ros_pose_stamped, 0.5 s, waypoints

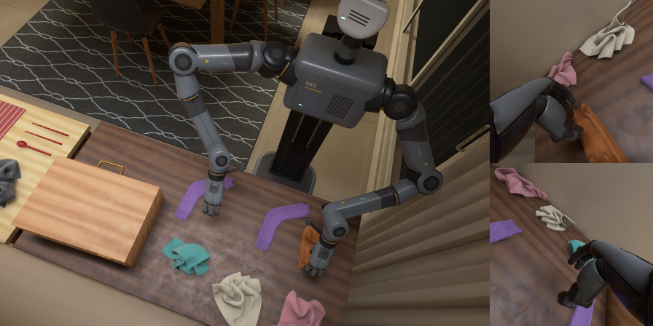R 491 -253 916, 3 0 -100, 99 15 3, 60, tips 17 8 123, 27 85 125, 6 85 124, -16 85 121. L 557 164 870, -5 -1 -100, -100 -5 5, 48, tips 17 -14 124, 26 -79 124, 6 -79 125, -15 -79 121. Base. Camera 861 -95 2074, -45 -9 -89, -34 94 8
right_pose: {position: {x: 0.4909, y: -0.2527, z: 0.9159}, orientation: {x: 0.650, y: 0.759, z: 0.008, w: 0.010}}
right_gripper: {position: 0.0601}
right_thumb: {thumb_x: 0.0170, thumb_y: 0.0082, thumb_z: 0.1231}
right_index: {index_x: 0.0270, index_y: 0.0849, index_z: 0.1249}
right_middle: {middle_x: 0.0056, middle_y: 0.0849, middle_z: 0.1244}
right_ring: {ring_x: -0.0160, ring_y: 0.0852, ring_z: 0.1214}
left_pose: {position: {x: 0.5573, y: 0.1635, z: 0.8696}, orientation: {x: 0.724, y: -0.689, z: -0.015, w: 0.020}}
left_gripper: {position: 0.0482}
left_thumb: {thumb_x: 0.0168, thumb_y: -0.0143, thumb_z: 0.1237}
left_index: {index_x: 0.0264, index_y: -0.0787, index_z: 0.1244}
left_middle: {middle_x: 0.0056, middle_y: -0.0793, middle_z: 0.1245}
left_ring: {ring_x: -0.0154, ring_y: -0.0788, ring_z: 0.1214}
base: {forward: 0.0000, left: 0.0000, turn_left: 0.000}

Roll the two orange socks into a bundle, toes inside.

right_pose: {position: {x: 0.4914, y: -0.2528, z: 0.9162}, orientation: {x: 0.646, y: 0.764, z: 0.008, w: 0.011}}
right_gripper: {position: 0.0605}
right_thumb: {thumb_x: 0.0169, thumb_y: 0.0082, thumb_z: 0.1231}
right_index: {index_x: 0.0269, index_y: 0.0849, index_z: 0.1246}
right_middle: {middle_x: 0.0056, middle_y: 0.0843, middle_z: 0.1245}
right_ring: {ring_x: -0.0162, ring_y: 0.0854, ring_z: 0.1214}
left_pose: {position: {x: 0.5733, y: 0.1575, z: 0.8470}, orientation: {x: 0.721, y: -0.692, z: -0.016, w: 0.022}}
left_gripper: {position: 0.0271}
left_thumb: {thumb_x: 0.0178, thumb_y: -0.0309, thumb_z: 0.1217}
left_index: {index_x: 0.0260, index_y: -0.0678, index_z: 0.1234}
left_middle: {middle_x: 0.0056, middle_y: -0.0712, middle_z: 0.1235}
left_ring: {ring_x: -0.0152, ring_y: -0.0723, ring_z: 0.1214}
base: {forward: 0.0002, left: 0.0000, turn_left: 0.001}
